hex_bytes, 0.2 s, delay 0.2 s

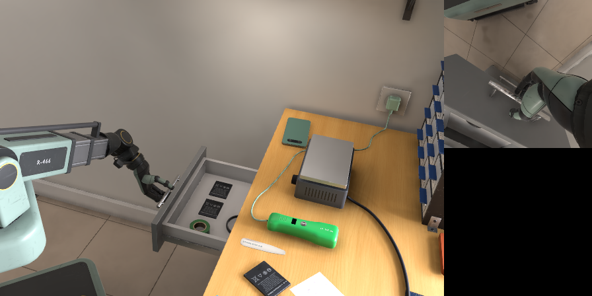R -128 992 1136, 94 17 -31, -17 98 5, 36, tips 15 21 124, 21 72 125, 4 72 125, -12 72 121. Camera 1017, 3 58 82, 100 -5 0

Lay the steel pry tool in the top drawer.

7FE7B97498008008009F0800800800800800800800800800800800800
